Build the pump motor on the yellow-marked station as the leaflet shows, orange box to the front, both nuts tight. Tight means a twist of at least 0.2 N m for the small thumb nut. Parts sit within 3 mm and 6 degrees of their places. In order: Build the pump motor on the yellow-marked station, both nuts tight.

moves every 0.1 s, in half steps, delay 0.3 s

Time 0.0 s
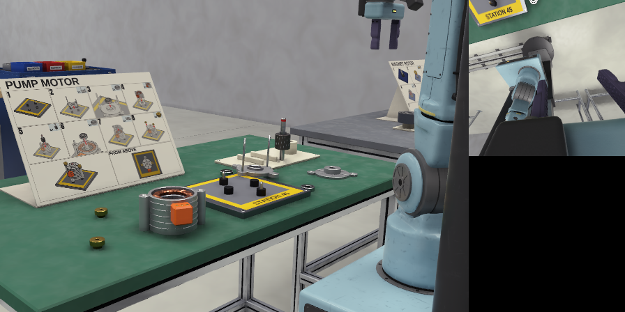C513 R576510549500600499570500572072e588462469

hold
R492500507500502500500
R478502516500506500500
R458518532498512500500
R443540545498518502496
R433554553498522502500
R431558554498522502500
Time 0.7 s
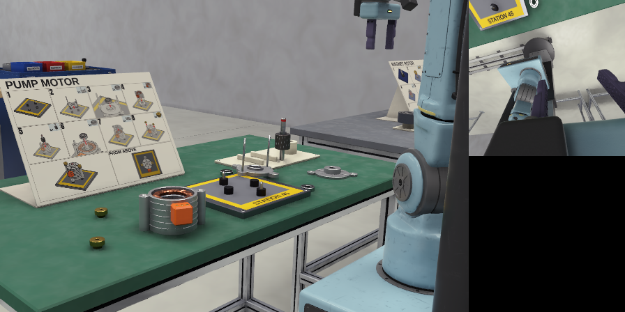C513 R573511551500600499572500569072e588462470

R431558554500520500500
R431558552500520500497
R431560552500522502500
R431560554500522502500
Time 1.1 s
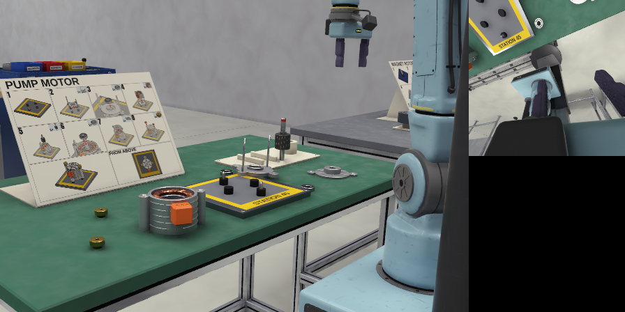C513 R559523563500600497582502557068e584462485

R431558552498522502500
R429560554498522502496
R433558555500520502500
R433558555500520502500
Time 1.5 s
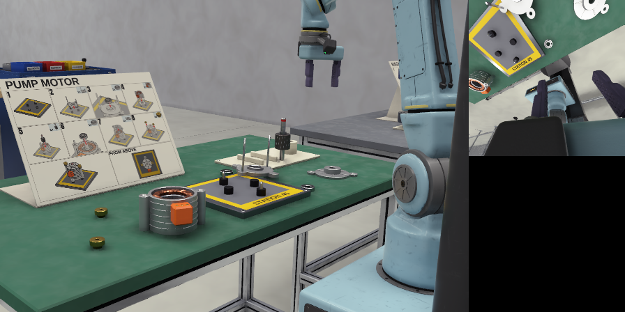C513 R546534573499600496589503545065e578466501

R431560554500522502500
R431560554500522502497
R433560553500520502500
R435560551500520502500
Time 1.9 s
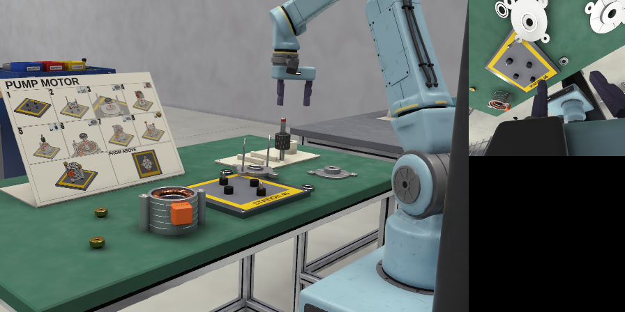C513 R528549586497600495596504528061e569474518

R450552540502516502500
R468544526502510502500
R485528513500506500500
R495512505500502500500
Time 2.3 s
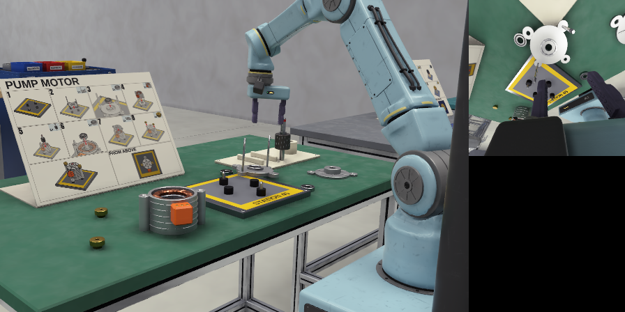C513 R514562598495600494599505513058e558485533

hold
hold
R500502500
R498516498
